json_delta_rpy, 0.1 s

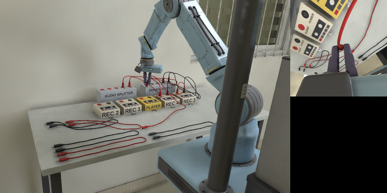R 613 11 179, 5 -5 -100, -69 -72 0, 10. Base. Camera -408 621 519, 81 -48 -33, -50 -87 5

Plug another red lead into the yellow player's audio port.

{"arm": {"position": {"x": 18.0, "y": -6.4, "z": 0.0}, "rotation": {"roll": -2.7, "pitch": -3.4, "yaw": 3.6}, "grip": 0.00}}
